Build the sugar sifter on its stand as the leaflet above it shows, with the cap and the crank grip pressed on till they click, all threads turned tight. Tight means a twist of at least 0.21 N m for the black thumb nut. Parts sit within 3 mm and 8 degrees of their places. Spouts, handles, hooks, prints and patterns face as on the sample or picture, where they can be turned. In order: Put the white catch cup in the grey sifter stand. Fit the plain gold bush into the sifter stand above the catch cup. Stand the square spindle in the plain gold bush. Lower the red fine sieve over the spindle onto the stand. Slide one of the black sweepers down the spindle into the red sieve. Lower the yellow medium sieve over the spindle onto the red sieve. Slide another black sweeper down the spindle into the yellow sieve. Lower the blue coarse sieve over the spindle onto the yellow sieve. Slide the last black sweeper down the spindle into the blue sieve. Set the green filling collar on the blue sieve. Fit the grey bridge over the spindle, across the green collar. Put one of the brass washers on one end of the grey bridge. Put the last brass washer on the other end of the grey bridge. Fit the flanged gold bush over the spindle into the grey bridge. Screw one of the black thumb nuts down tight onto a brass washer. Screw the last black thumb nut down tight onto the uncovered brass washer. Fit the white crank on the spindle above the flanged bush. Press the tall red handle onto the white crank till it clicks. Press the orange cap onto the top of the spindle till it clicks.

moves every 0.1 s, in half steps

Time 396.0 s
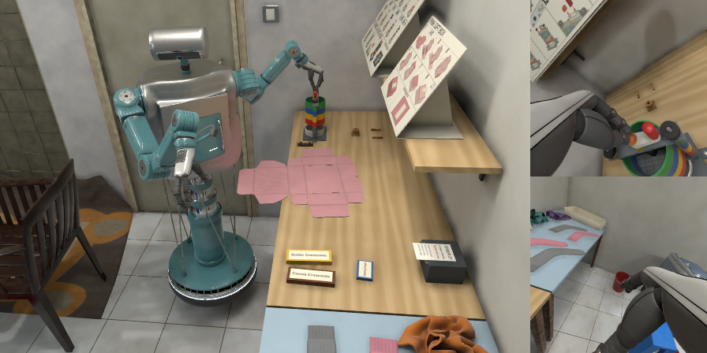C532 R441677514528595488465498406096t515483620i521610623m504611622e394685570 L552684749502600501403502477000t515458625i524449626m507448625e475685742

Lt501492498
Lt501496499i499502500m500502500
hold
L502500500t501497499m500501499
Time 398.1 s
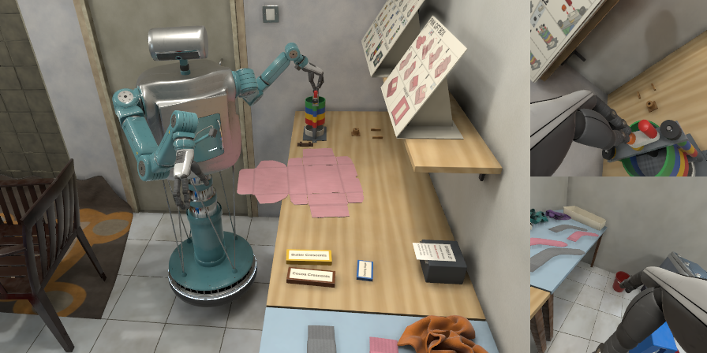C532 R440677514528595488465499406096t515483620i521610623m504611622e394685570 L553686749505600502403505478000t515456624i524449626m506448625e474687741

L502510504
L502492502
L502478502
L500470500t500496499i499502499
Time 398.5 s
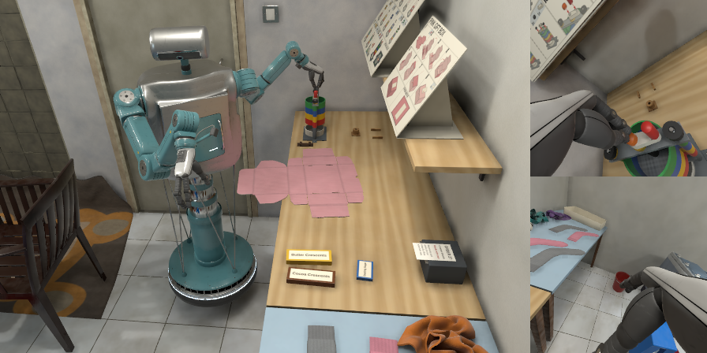C532 R441677514528595488465498406096t515483620i521610623m504611622e394685570 L553684750503600501403503477000t515456625i524449626m506448625e475685742

L498480498t500495498i499503499
Lt501494498
Lt501493497i499504498m500503499
Lt501492497
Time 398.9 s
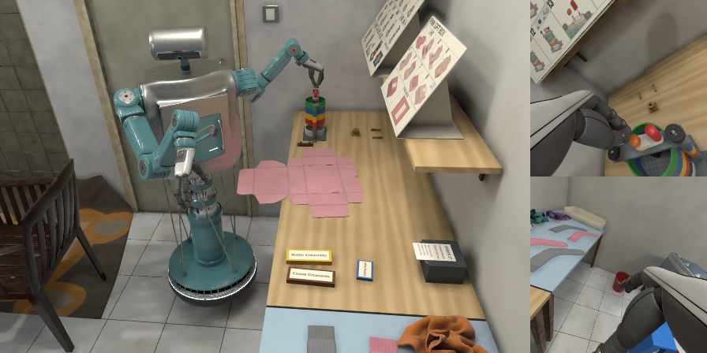C532 R441677514528595488465498406096t515483620i521610623m504611622e394685570 L553682750503600501403503477000t515457624i524450626m507448625e475683743

Lm499504498
Lt501494498i499503499m499503499
Lt500496499i499502499m500502499
L496498502502502500500
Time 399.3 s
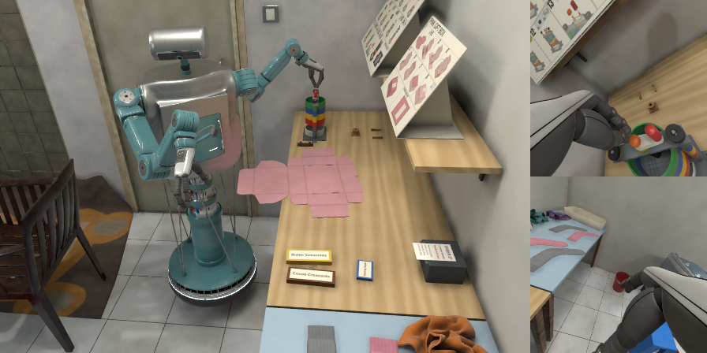C532 R441677514528595488465498406096t515483620i521610623m504611622e394685570 L553682750503600501403503477000t515457624i524449625m506448625e475683743

L486496501504508498500
L468494503506516498500
L450492506508526498500
L440490507510532500500
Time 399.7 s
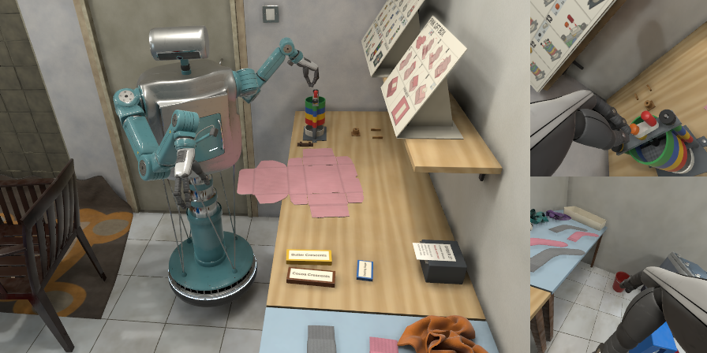C532 R441677514528595488465498406096t515483620i521610623m504611622e394685570 L545680751505600506401505491000t515457624i524449625m507448625e470684743

L434490505512536501500e456508494
L436498497512538499500t501496498m499501499
L440512489512540499500
L449530480512538499500
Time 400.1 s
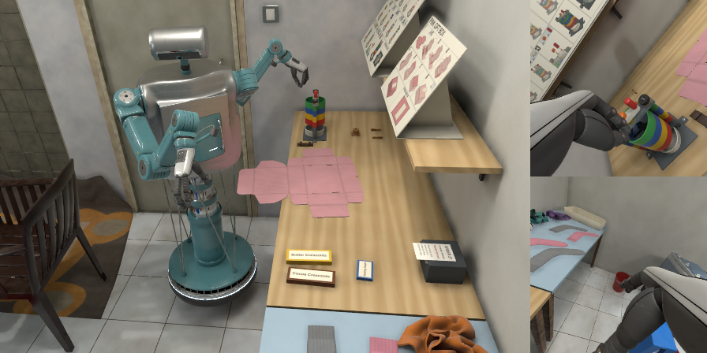C532 R441677514528595488465498406096t515483620i521610623m504611622e394685570 L532681750509599513402506520000t515457624i524449625m506448625e461686741

L457544474512538501500
L471558471512538501500t501497499
L485570469512538501500
L497578470512538499500m500502500e488550455
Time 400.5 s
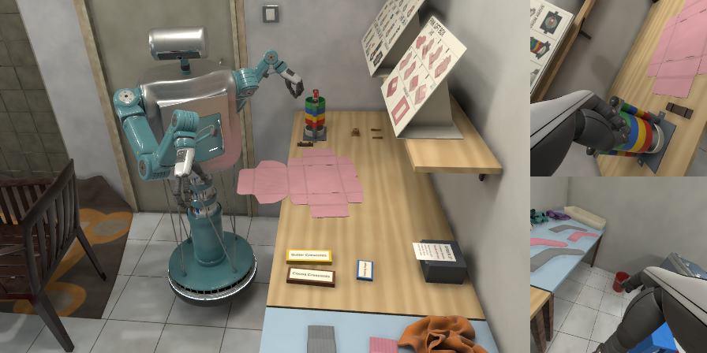C532 R441677514528595488465498406096t515483620i521610623m504611622e394685570 L527694744513597519411503546000t515457624i524449625m506448625e453694733

L505584472512538499500e510562446
L511588474512538499500e527568439
L513590475512538499500e527562437
L513590473514538499500e529556433
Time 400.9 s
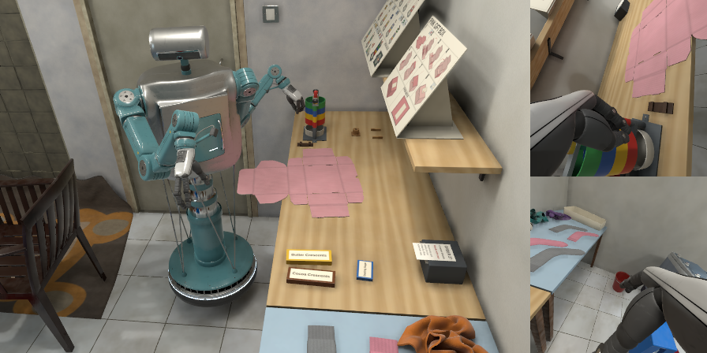C532 R441677514528595488465498406096t515483620i521610623m504611622e394685570 L530712738521595523427499569000t515457624i524449625m506449625e457708721

L511590472514540501500e535552428
L513588477512538501500e535546430
L517586481512534499500e523532445
L520578491510526498500e514520465
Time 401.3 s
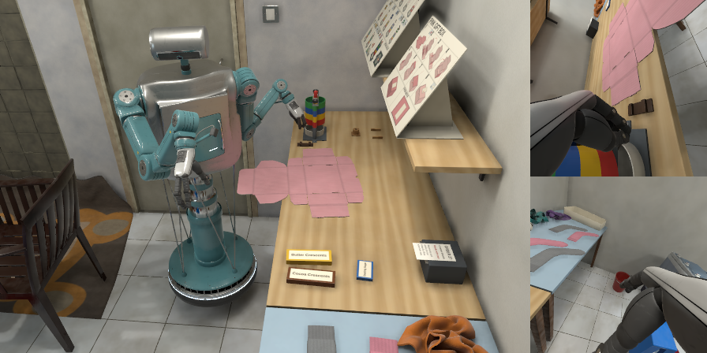C532 R441677514528595488465498406096t515483620i521610623m504611622e394685570 L533730734528593525447493585000t515457624i524449625m506449625e463717707

L524568505506518500500e513508485
L523554515504510500500e512502499
L519536517e510500502
L511518513
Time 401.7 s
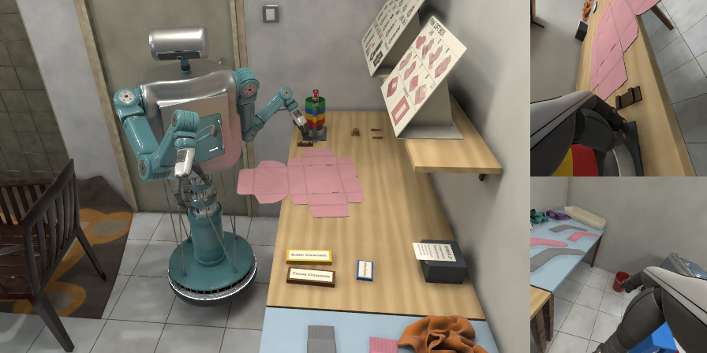C532 R441677514528595488465498406096t515483620i521610623m504611622e394685570 L538741736529592525453491588000t515457624i524449625m506449625e465718705

hold
L500502502
L500500500
hold
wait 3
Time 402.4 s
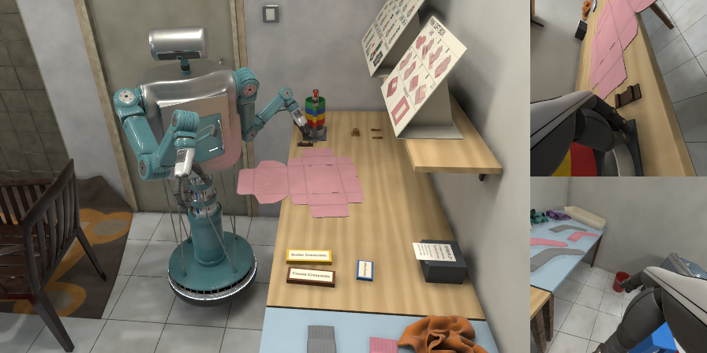C532 R441677514528595488465498406096t515483620i521610623m504611622e394685570 L538741737529592526452491587000t515457624i524449625m506449625e466718706

L504500500
L506500500
L508502500
L508502502
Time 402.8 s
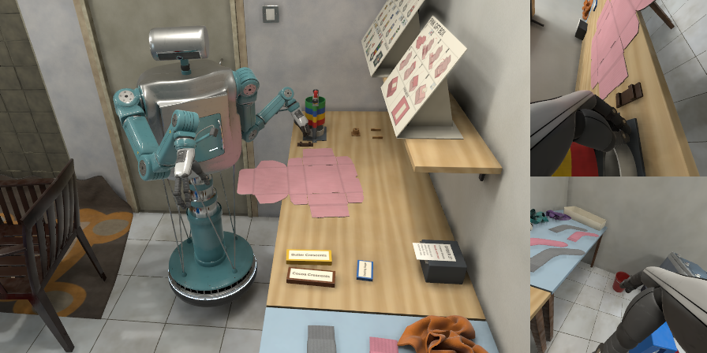C532 R441677514528595488465498406096t515483620i521610623m504611622e394685570 L539741737529592525452491587000t515457624i524449625m506449625e467718706

L508502502
L506500502
L504500502
L504500504
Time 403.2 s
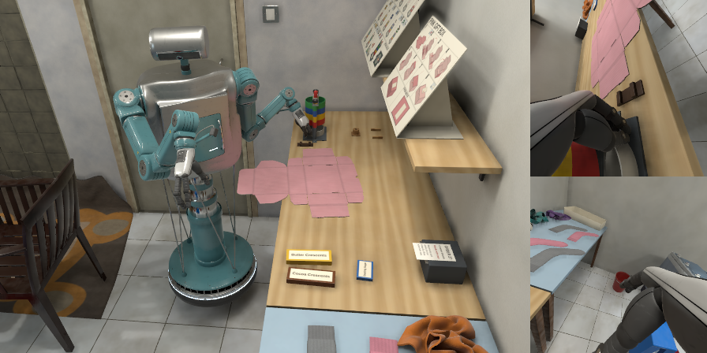C532 R441677514528595488465498406096t515483620i521610623m504611622e394685570 L540741737529592525452491587000t515457624i524449625m506449625e468718707

hold
L502500502
hold
hold
L492496492i499502500
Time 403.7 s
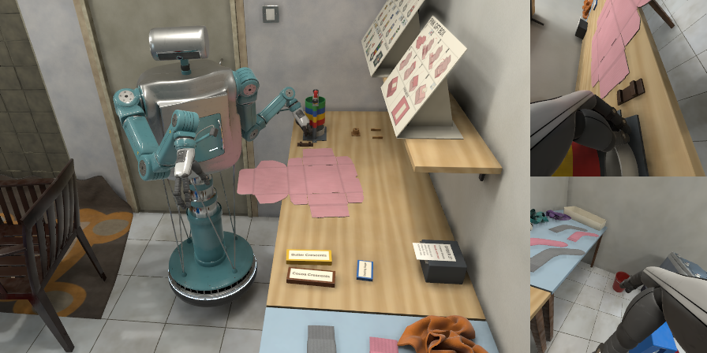C532 R441677514528595488465498406096t515483620i521610623m504611622e394685570 L541741738529592526452491587000t515457624i524449625m506449625e468717707

L483492483t500503500i500496501m501496500
L471478473t500515501i501486501m501485500
L463462466t500522501i501478501m500479500e485510473
L463436466t500520500i500481499m500482500e497506484
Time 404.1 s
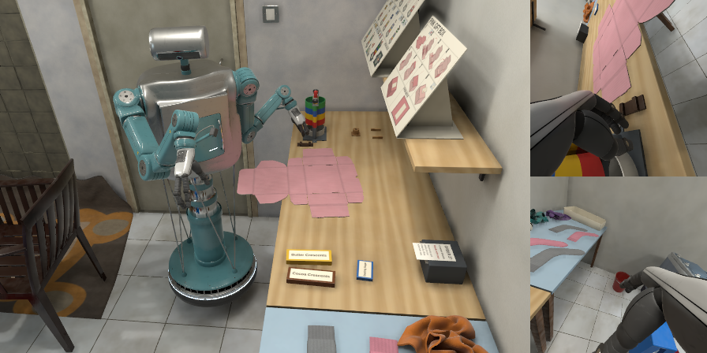C532 R441677514528595488465498406096t515483620i521610623m504611622e394685570 L535735732529592526452491587026t515473625i525433627m506432625e464719704

L467416472i499489499e495494514
L471400481e488476549
L473390485e477460577
L475386485e470442593
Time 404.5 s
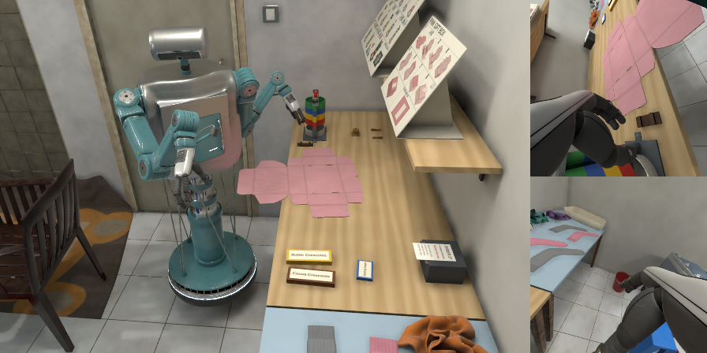C532 R441677514528595488465498406096t515483620i521610623m504611622e394685570 L528714727529592526452490587040t515481624i524426626m507425625e462715711

L477388483e465426601
L477392485e462410598
L479400485e460402588
L485422487e467414565
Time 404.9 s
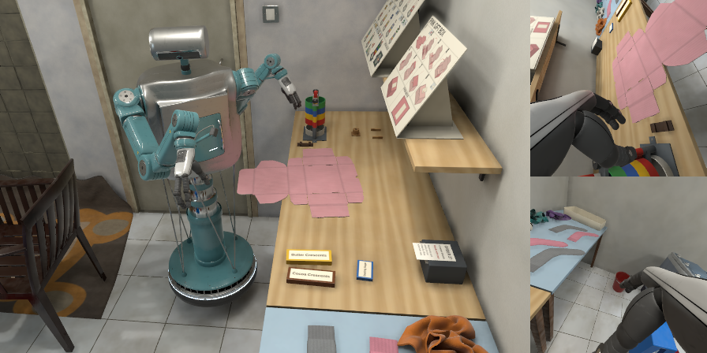C532 R441677514528595488465498406096t515483620i521610623m504611622e394685570 L524692724529592526452490587041t515481624i524426626m507425625e454697731

L490448492e482444539
L496474496
L500490500
hold
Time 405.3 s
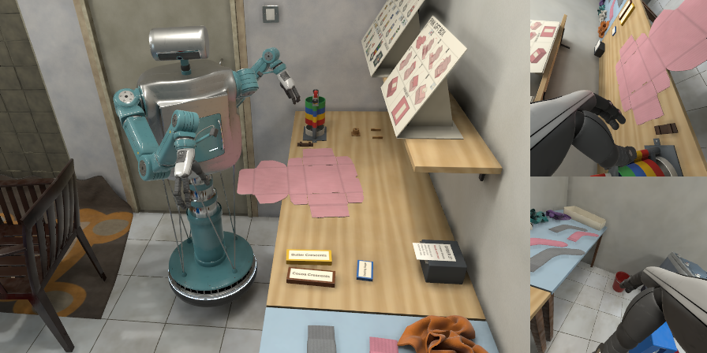C532 R441677514528595488465498406096t515483620i521610623m504611622e394685570 L523687723529592526452491587041t515481624i524426626m507425625e452690736

hold
hold
hold
hold
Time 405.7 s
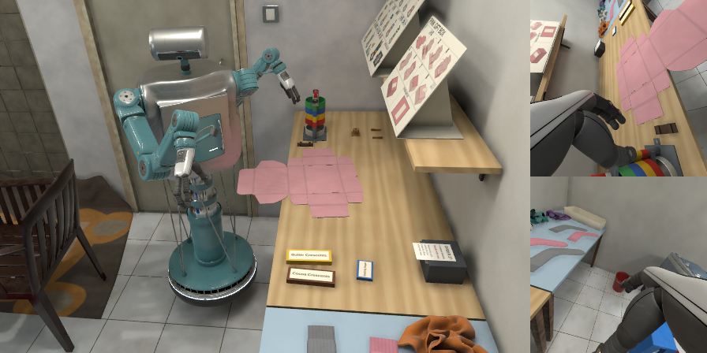C532 R441677514528595488465498406096t515483620i521610623m504611622e394685570 L523687723529592525452491587041t515481624i524426626m507425625e452690736

hold
hold
hold
hold
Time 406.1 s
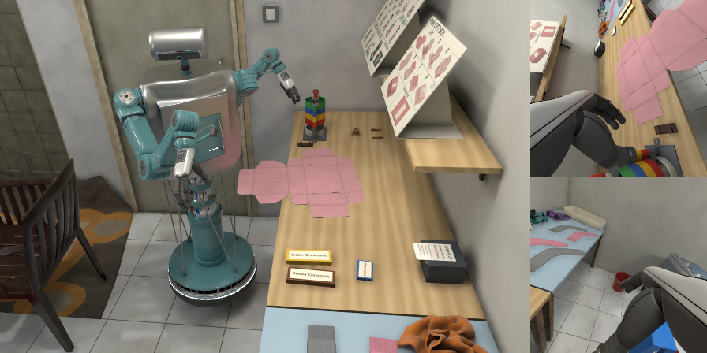C532 R441677514528595488465498406096t515483620i521610623m504611622e394685570 L523687723529592525452491587041t515481624i524426626m507425625e452690736

done
